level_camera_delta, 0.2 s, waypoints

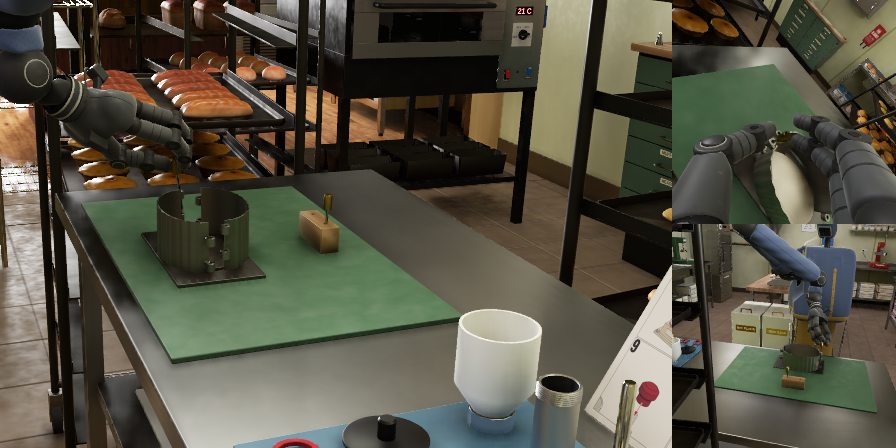R -234 361 1387, 62 54 57, 78 -49 -39, 20, tips 0 -22 177, 15 20 178, -15 20 178. Camera 495, 1 31 95, 100 -4 0

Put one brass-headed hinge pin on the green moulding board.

R500500498500500500490t500505500i500495500m500495500
